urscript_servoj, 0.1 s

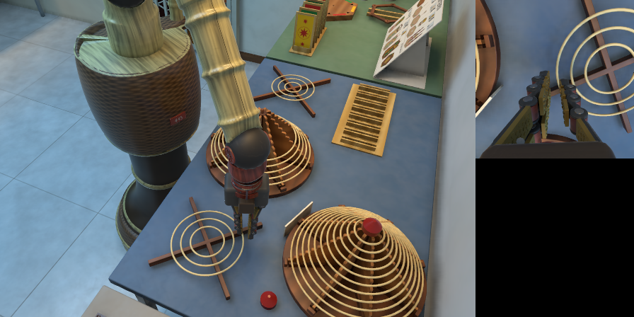R joints 11 36 31 77 0 36 32, 651 -124 75, -1 0 -100, -69 -73 0, 13. Torso joints 288. Base. Camera 987 -455 825, -50 46 -73, 67 74 0
servoj([0.1996, 0.6322, 0.5405, 1.3478, 0.0042, 0.6239, 0.5523])
rq_move(230)
set_torso([0.288])
set_base([0.000, 0.000, 0.0000])

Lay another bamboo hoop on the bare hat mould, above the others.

servoj([0.2060, 0.6547, 0.5461, 1.3331, -0.0028, 0.6001, 0.5514])
